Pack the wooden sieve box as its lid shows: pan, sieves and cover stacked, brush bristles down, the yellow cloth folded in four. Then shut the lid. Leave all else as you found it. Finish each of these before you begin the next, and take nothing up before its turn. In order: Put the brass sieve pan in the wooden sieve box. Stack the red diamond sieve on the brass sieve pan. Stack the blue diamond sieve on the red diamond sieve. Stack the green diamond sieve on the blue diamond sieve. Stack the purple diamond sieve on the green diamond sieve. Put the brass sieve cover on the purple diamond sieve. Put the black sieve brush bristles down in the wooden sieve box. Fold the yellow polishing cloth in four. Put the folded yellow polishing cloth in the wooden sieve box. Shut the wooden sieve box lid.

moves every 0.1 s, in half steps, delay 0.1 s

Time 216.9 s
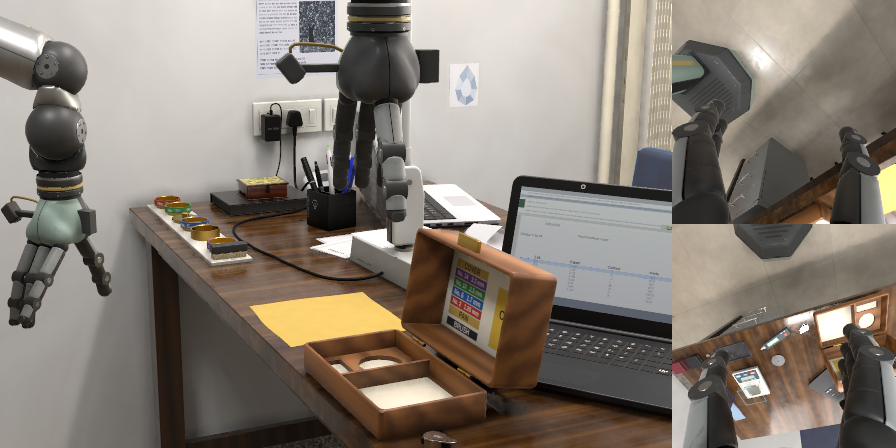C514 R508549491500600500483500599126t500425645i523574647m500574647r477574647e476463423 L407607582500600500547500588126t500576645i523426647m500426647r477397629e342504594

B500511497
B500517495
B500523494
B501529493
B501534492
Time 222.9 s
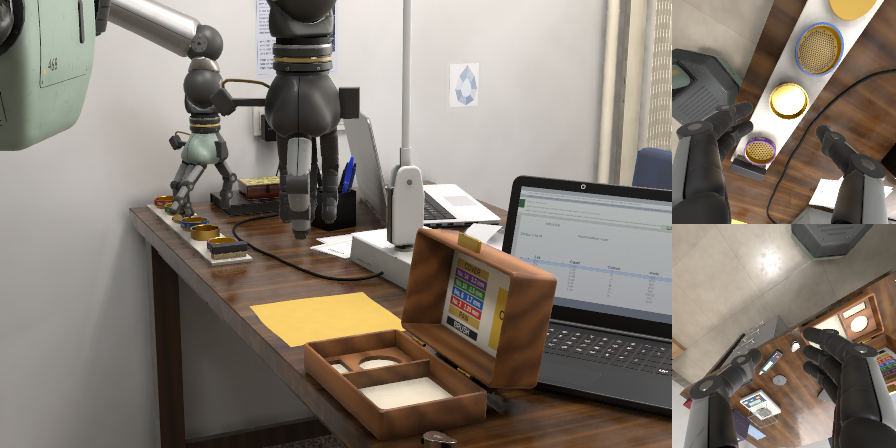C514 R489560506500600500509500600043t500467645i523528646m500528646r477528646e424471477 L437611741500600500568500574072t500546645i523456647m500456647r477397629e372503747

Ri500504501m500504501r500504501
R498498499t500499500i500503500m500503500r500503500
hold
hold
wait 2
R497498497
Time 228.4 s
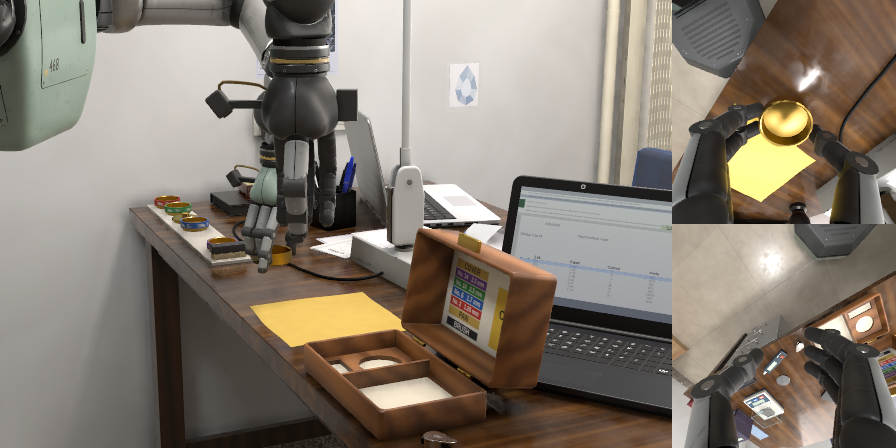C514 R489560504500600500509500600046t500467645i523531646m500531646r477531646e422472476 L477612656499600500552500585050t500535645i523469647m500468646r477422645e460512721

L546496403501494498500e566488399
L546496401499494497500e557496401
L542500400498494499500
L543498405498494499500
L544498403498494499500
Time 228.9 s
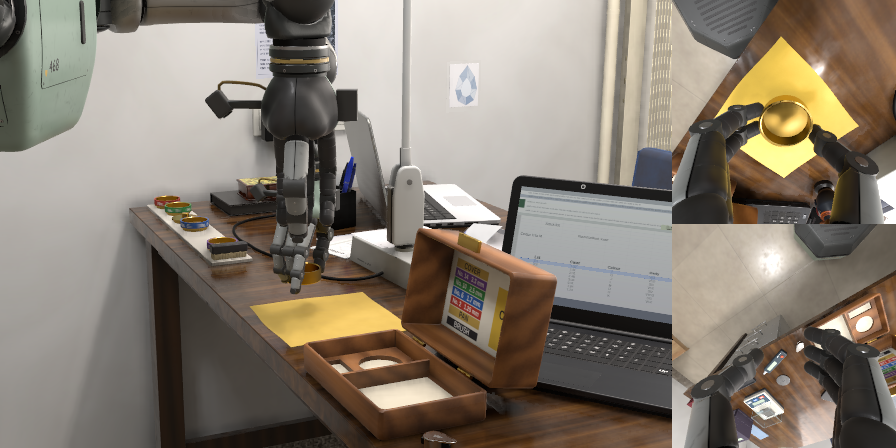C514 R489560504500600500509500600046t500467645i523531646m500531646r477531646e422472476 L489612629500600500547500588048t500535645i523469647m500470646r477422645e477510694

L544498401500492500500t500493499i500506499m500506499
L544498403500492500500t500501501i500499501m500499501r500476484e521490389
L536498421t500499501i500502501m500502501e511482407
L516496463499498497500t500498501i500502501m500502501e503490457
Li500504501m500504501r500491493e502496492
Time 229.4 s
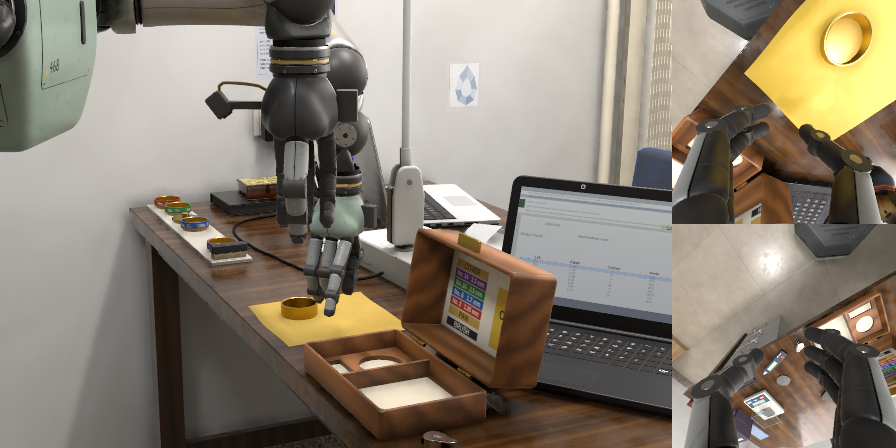C514 R489560503500600500509500600046t500467645i523531646m500531646r477531646e422472476 L501611603499600501542500591034t500527644i523476646m500475646r477406636e483509667

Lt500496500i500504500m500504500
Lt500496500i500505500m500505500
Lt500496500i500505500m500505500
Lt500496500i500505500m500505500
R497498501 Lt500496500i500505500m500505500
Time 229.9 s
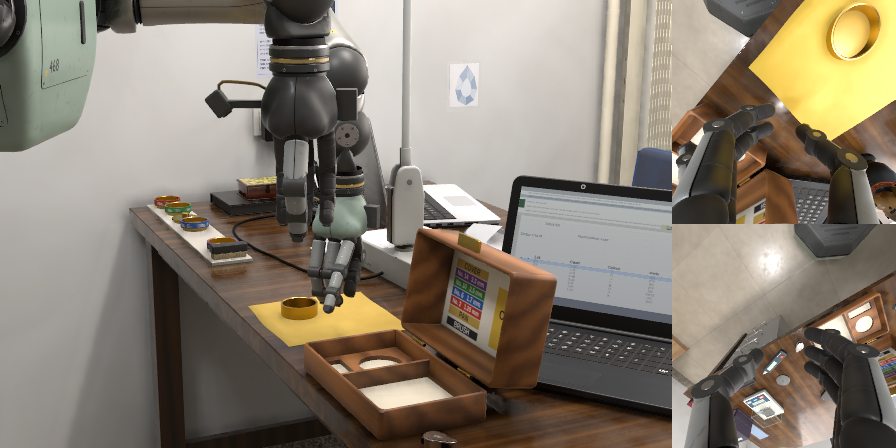C514 R489560504500600500509500600046t500467645i523531646m500531646r477531646e422472476 L501611603500600500541500591023t500522644i523482647m500481647r477397629e483509667

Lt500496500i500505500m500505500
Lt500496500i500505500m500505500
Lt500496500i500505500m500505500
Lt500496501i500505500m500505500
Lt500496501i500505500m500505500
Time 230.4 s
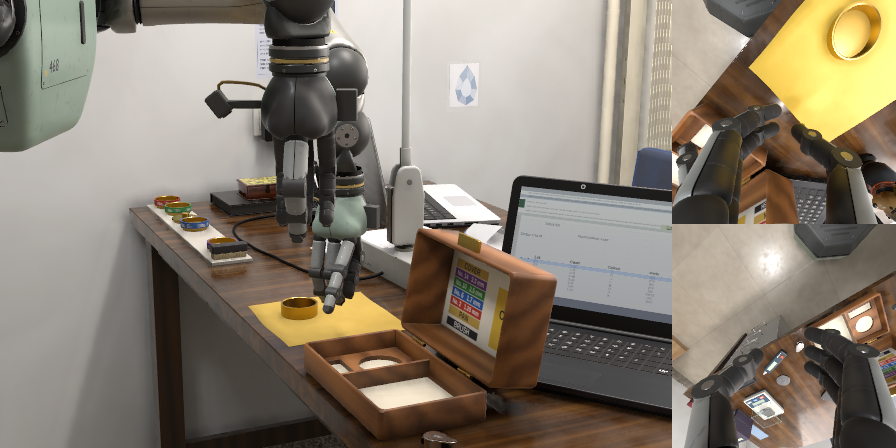C514 R489560504500600500509500600046t500467645i523531646m500531646r477531646e422472476 L501611602500600500541500591011t500517644i523489647m500488647r477397629e483509667

Lt500496500i500505500m500505500
Lt500495500i500505500m500505500
L495498509t500501500i500494500m500494500
L486500525t500506500i500489500m500489500
L479504539t500510500i500485500m500486500
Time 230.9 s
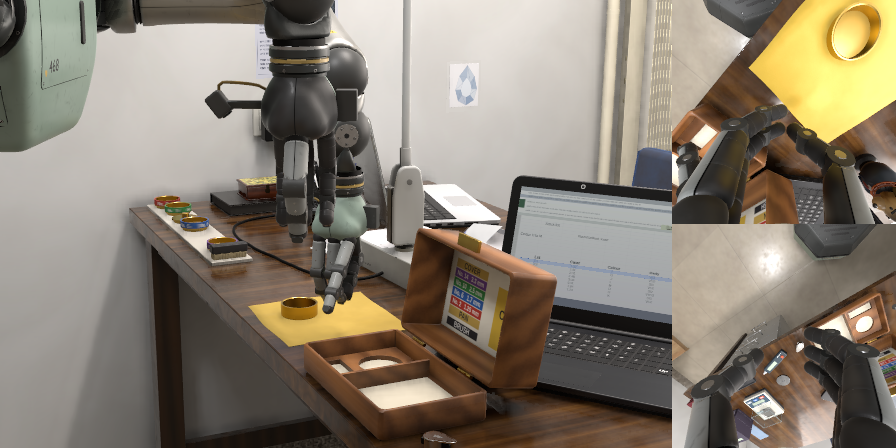C514 R489560504500600500509500600046t500467645i523531646m500531646r477531646e422472476 L501611603500600500541500591001t500512645i523494647m500494647r477397629e483509667

L475506546t500512500i500486500m500486500
L472506548t500513500i500487500m500487500
L472504548t500513500i500487500m500488500
L472504548500498500500t500513500i500487500m500488500
L474506548t500513500i500487500m500488500
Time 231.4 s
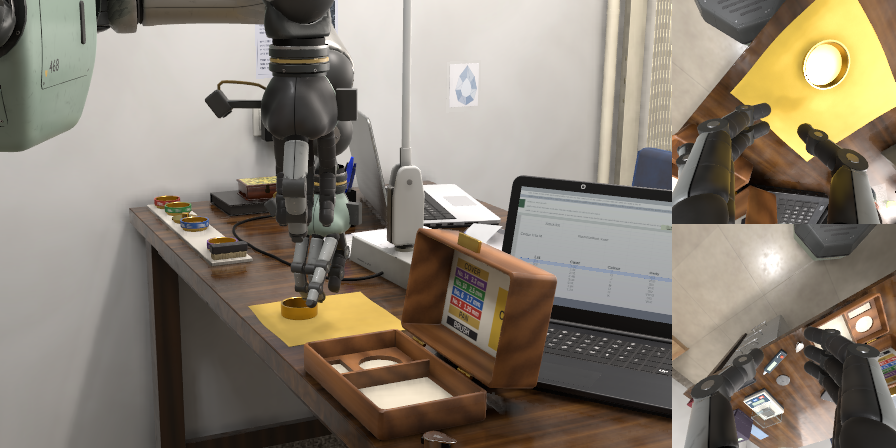C514 R489560504500600500509500600046t500467645i523531646m500531646r477531646e422472476 L495613614500600500541500591035t500527645i523475647m500474647r477397629e481509679

L474506548t500513500i500488500m500488500
L472504548t500512500i500489500m500489500
L473504544e490496537
L476504541
L484504531
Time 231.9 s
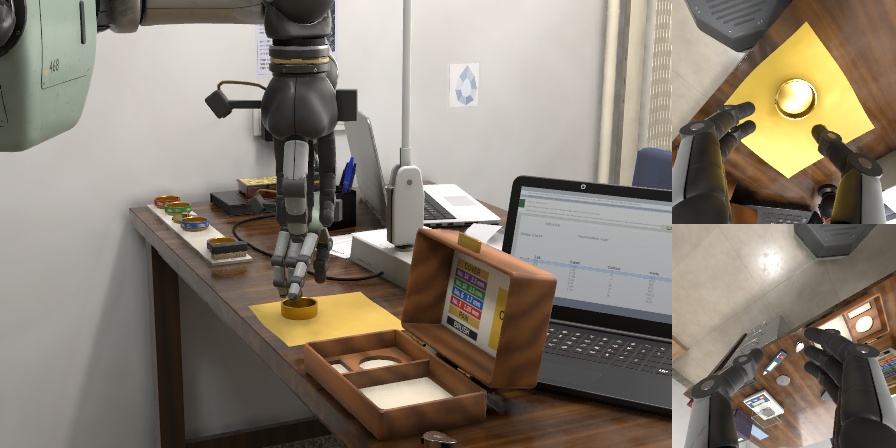C514 R489560504500600500509500600046t500467645i523531646m500531646r477531646e422472476 L488615627500600500540500592067t500543645i523458647m500458647r477397629e478510692

L491502514
Lm500499500
hold
L499498502
hold
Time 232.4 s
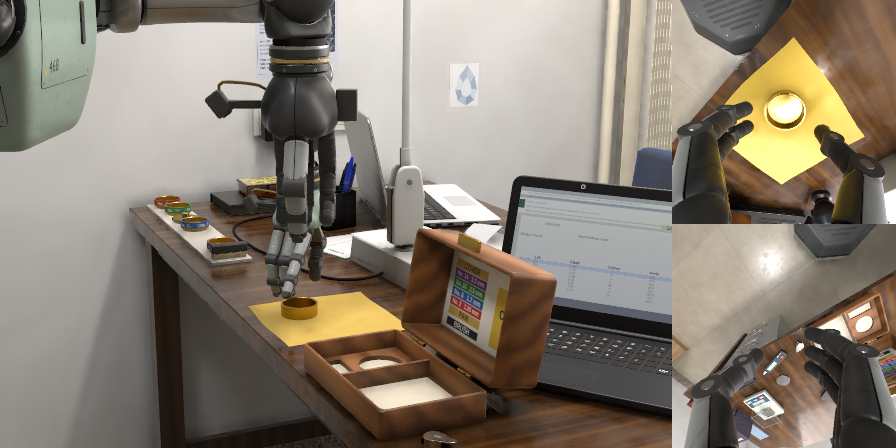C514 R489560504500600500509500600046t500467645i523531646m500531646r477531646e422472476 L486615631500600500540500591071t500545645i523456647m500456647r477397629e476510695

hold
L498498506
hold
hold
hold
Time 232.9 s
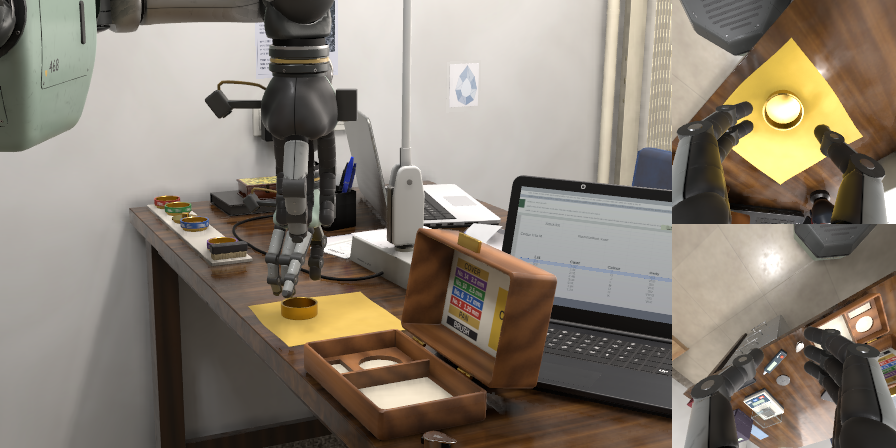C514 R489560504500600500509500600046t500467645i523531646m500531646r477531646e422472476 L486615631500600500540500592071t500545645i523456647m500456647r477397629e476509696

L501522498
L504542495
L501548496
L501538498
L500520500
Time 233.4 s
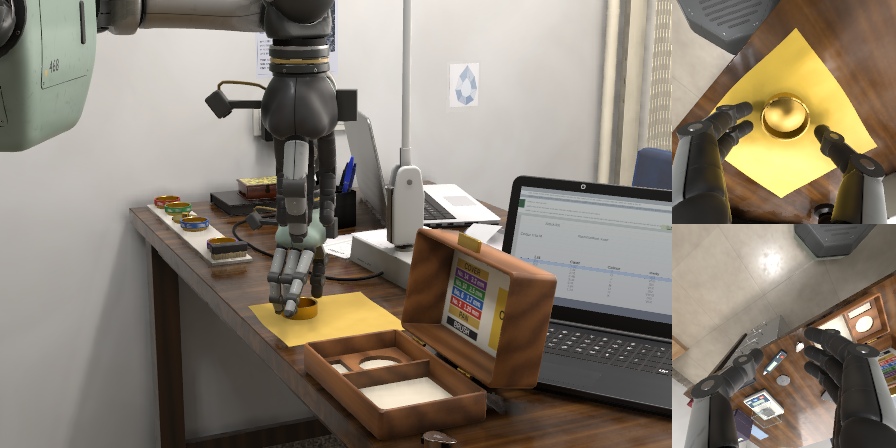C514 R489560504500600500509500600046t500467645i523531646m500531646r477531646e422472476 L487624630500600500540500591071t500545645i523456647m500456647r477397629e477514694

L497504501
hold
Lt500499500i500502500m500502500
Lt500496500i500505500m500505500
hold
Lt500496500i500505500m500505500
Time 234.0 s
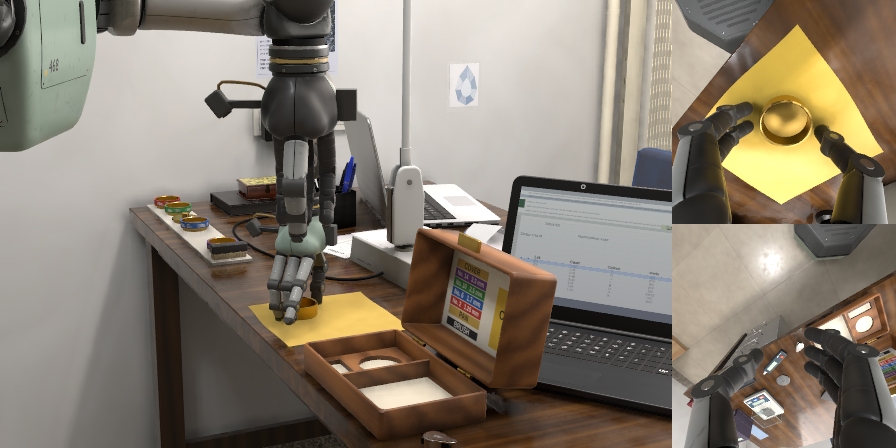C514 R489560504500600500509500600046t500467645i523531646m500531646r477531646e422472476 L487625630500600500540500591067t500544645i523459647m500459647r477397629e477516693

Lt500495500i500505500m500505500
Li500505500m500505500
Lt500495500i500505500m500505500
Lt500495500i500505500m500505500
Lt500495500i500505500m500505500
Lt500495500i500506500m500505500
Lt500499500i500501500m500501500
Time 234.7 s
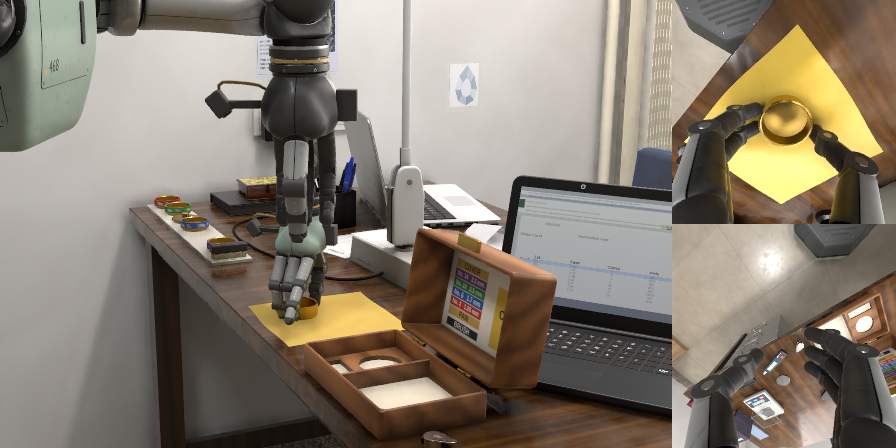C514 R489560504500600500509500600046t500467645i523531646m500531646r477531646e422472476 L487625630500600500540500592052t500537645i523468647m500467647r477397629e477516693

Lt500496499i500503499m500503499r500502501
Lt500492498i500505498m500506498r500506505
Lt500490498i500507498m500507498r500506505
L499496502r500506505
L499474502t500490498i500507499m500507499r500506505
L501452498r500507505
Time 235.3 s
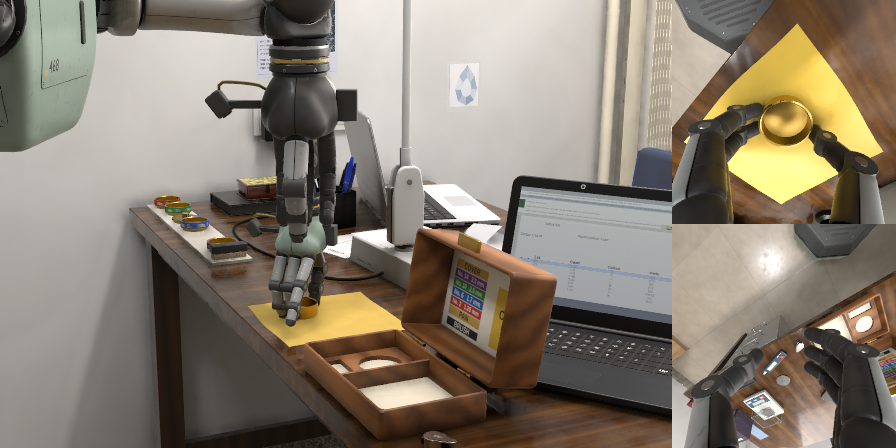C514 R489560504500600500509500600046t500467645i523531646m500531646r477531646e422472476 L487625630500600500540500592050t500536645i523469646m500468646r477403634e477516693

L509440480r500507504e509460484
L517444459500498500500m500508499r500507504
L532464433r500507504
L542486415502498501500r500507504
L546496408502496501500r500507504
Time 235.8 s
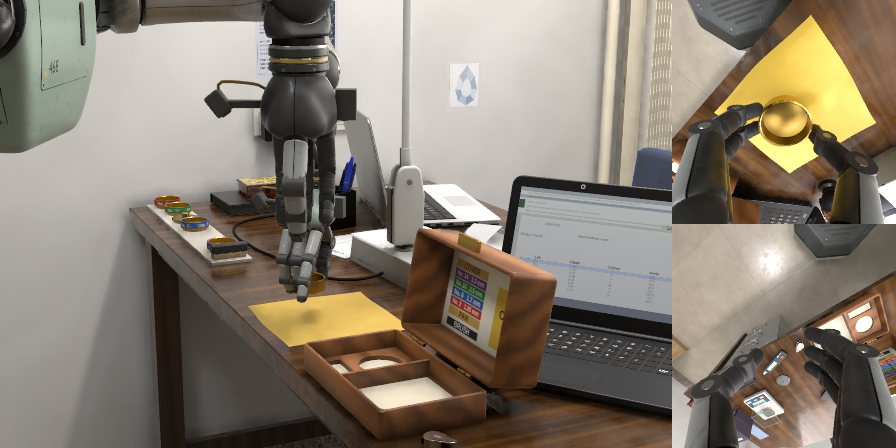C514 R489560504500600500509500600046t500467645i523531646m500531646r477531646e422472476 L491612622500600500539500592050t500535645i523468646m500468646r477413640e479508687

L544496407r500507504
L544496407498498499500
L544496407498496499500
L546496410e497504390
L546496410501498498500e485502384
